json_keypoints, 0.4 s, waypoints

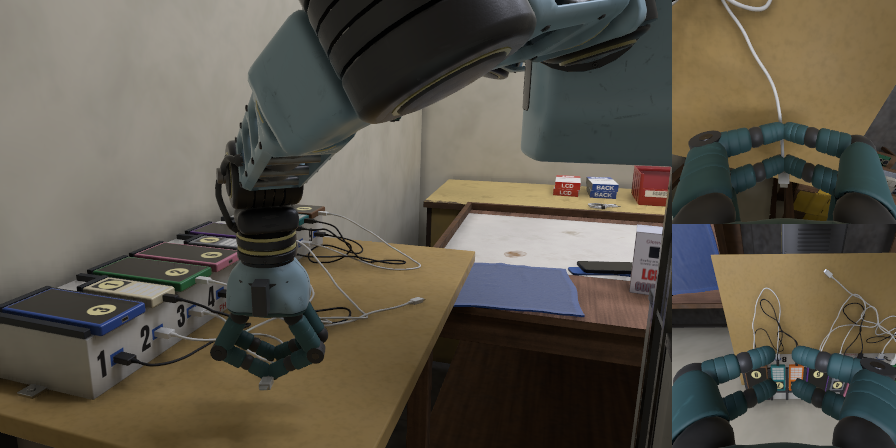R 374 -204 1125, 7 0 -100, -1 100 0, 13, tips 19 -15 109, 19 15 109, -19 15 109, -19 -15 109. L 347 287 894, 1 -4 -100, -96 -29 0, 0, tips 19 5 108, 19 -5 108, -19 -5 109, -19 6 109. Base. Camera 79 779 1199, 36 -90 -24, -93 -37 -1
{"right": {"points": [365.8, -204.3, 1244.8, 374.6, -220.9, 1125.1, 374.3, -187.8, 1125.1], "thumb": [18.6, -14.8, 109.2], "index": [18.6, 14.5, 109.0], "middle": [-18.6, 14.8, 108.7], "ring": [-18.6, -14.5, 109.1]}, "left": {"points": [346.1, 291.4, 1013.8, 337.9, 283.9, 893.9, 357.0, 289.8, 893.9], "thumb": [18.6, 4.6, 108.4], "index": [18.6, -5.5, 108.5], "middle": [-18.6, -5.4, 108.6], "ring": [-18.6, 5.6, 108.7]}, "base": [0.0, 0.0, 0.000]}

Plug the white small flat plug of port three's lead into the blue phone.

{"right": {"points": [365.9, -204.5, 1244.8, 374.6, -220.9, 1125.1, 374.4, -187.9, 1125.1], "thumb": [18.6, -14.7, 109.3], "index": [18.6, 14.2, 108.9], "middle": [-18.6, 14.7, 108.8], "ring": [-18.6, -14.2, 109.0]}, "left": {"points": [391.0, 299.2, 1039.3, 379.3, 297.2, 919.5, 397.5, 288.7, 919.5], "thumb": [18.6, -4.4, 101.3], "index": [18.6, 9.1, 95.9], "middle": [-18.6, 8.6, 96.1], "ring": [-18.6, -8.4, 96.2]}}
